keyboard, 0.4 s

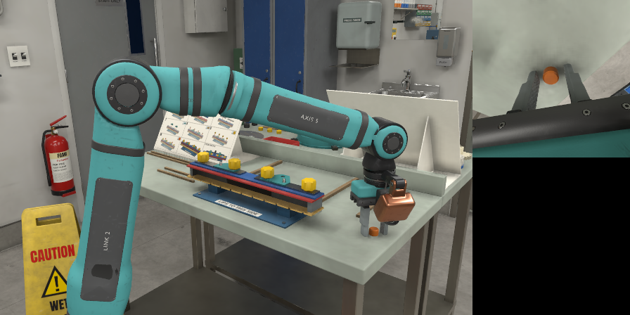R 315 464 891, -1 100 0, 99 1 14, 38. Base. Camera 477, -1 30 96, 100 3 0

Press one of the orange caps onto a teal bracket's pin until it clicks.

> x38
